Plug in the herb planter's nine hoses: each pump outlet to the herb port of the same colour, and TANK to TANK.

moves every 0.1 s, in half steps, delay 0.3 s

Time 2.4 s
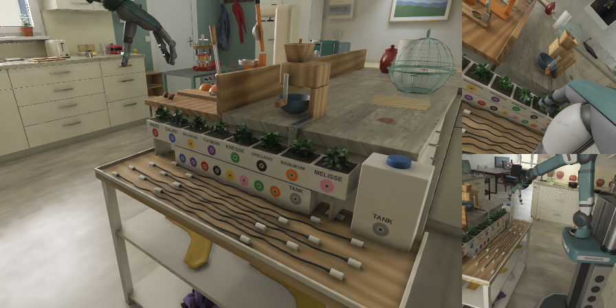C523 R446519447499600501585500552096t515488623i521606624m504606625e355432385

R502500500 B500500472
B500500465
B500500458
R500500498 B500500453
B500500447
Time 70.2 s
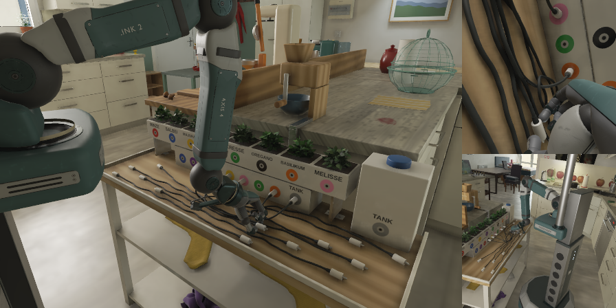C523 R518627418544587476549500587012t517527606i517566607m506543574e490491407

Rt501504500i500497501
Rt501505500i501496501
Ri501496500
Rt501503500i501495500
Rt500502500i500495500
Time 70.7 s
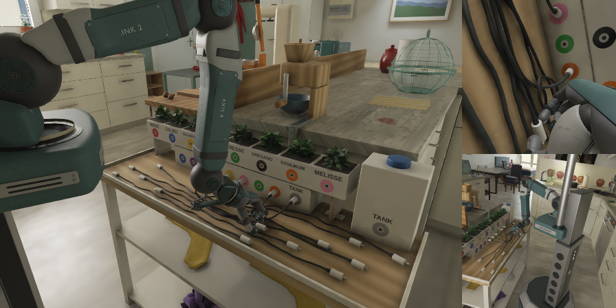C523 R518627419544587476549499587009t517529606i518564608m506543574e490491408

Rt500502500i499500500
Rt500500499i500498499
Rt501509495i502489494m500500499
Rt500503500i500495500m500500501
Rt500501501i500500501
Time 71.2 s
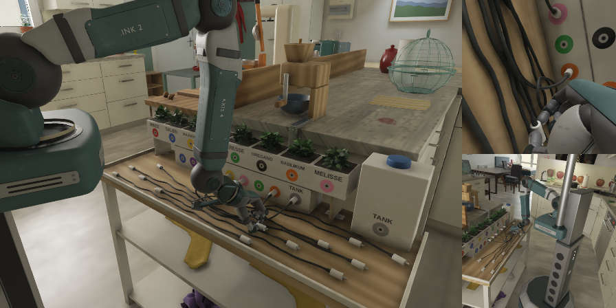C523 R518627419544587476549499587004t517533606i518562608m506543574e490491408

Rt501511495i502489495m500501499
Rt503522486i505479486m500500497
Rt505528479i507473479
R499494496m500500497
R500480498m500500497
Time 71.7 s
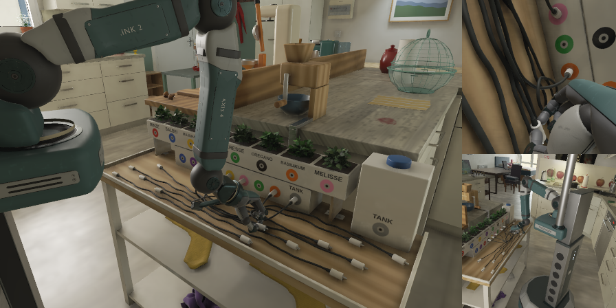C523 R518627419544587476549499587002t518535606i518561608m506543573e490491408

R500470498t504529477m500500497
R500466498t503530475i506473479m500500497
R500476500t503531473m500500497
hold
Ri506473479m500500497
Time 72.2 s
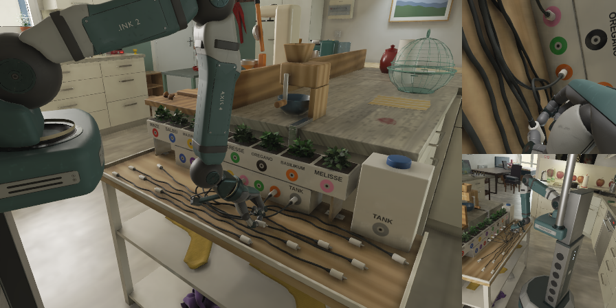C523 R518622418544587476549500587001t519534608i518559607m506543568e489488407

hold
hold
Rt504532472i507472478m500501499
R496504493
R487512481500502500500
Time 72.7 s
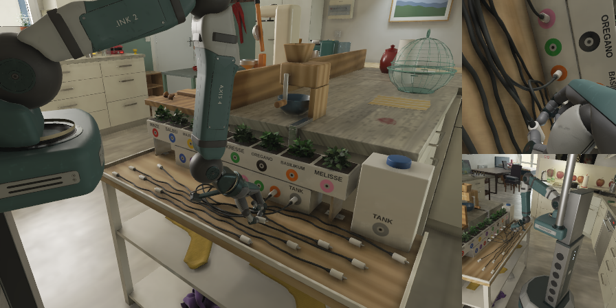C523 R518620418544587476549500587001t519535609i519559607m506543564e488484407

R483518480
R488522486500502500500
R497518495
R500510498
hold
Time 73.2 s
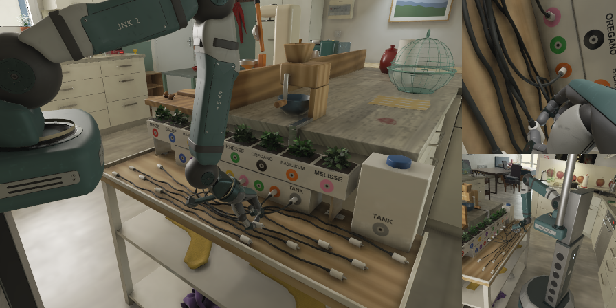C523 R515623415543587475550500587001t519535609i518559607m506544563e489488406

hold
hold
Rt503530475i506474480m500501500
Rt501519486i503484490m500500504
Rt499503496i500498498m500500506
Rt499496498i499504500m500498509
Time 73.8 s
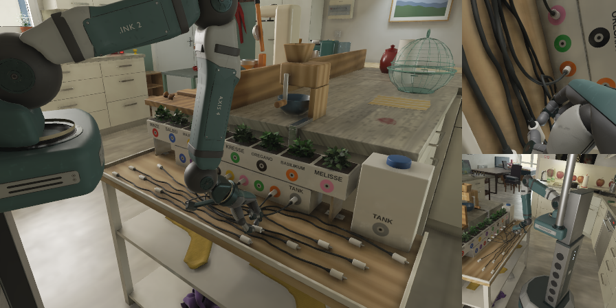C523 R515625415543587475550500586002t519535609i518559607m506544563e490489406

Rt499496498i499505500m500499508
Rt499495499i499504500m500500502
Rt499498500i499503501m500501502
Ri499502500
hold
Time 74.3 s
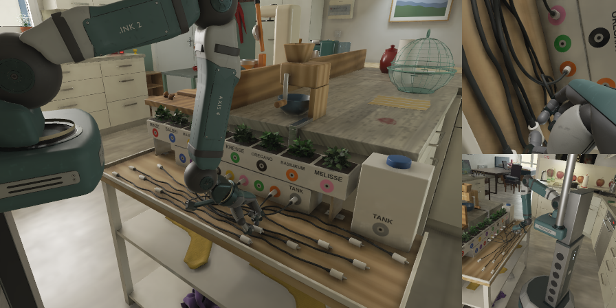C523 R515625415543587475550500586007t518531606i518563608m506543573e490489406

Rt500501500
R502502500i500499500
R502506500
R500508500
Ri500499500
